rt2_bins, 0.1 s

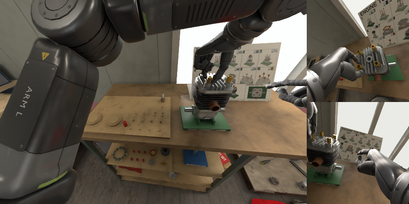R 528 -193 179, 29 49 -82, 92 9 38, 0, tips 33 78 94, 29 110 121, 5 40 64, -10 38 59, -22 37 55. L 528 10 241, 0 0 -100, -77 -64 0, 14, tips 15 -27 124, 15 -66 125, 6 -44 75, -10 -41 66, -21 -39 60. Base. Head 25 30. Camera 168 36 411, 68 37 -64, 41 -91 -8

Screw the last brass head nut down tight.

0 128 128 128 128 128 128 255 128 128 128 128 128 128 128 128 128 128 128 128 128 128 128 128 128 128 128 128 128 222 128 126 128 128 129 128 128 128 128 128 128 128 128 128 128 128 128 128 128 128
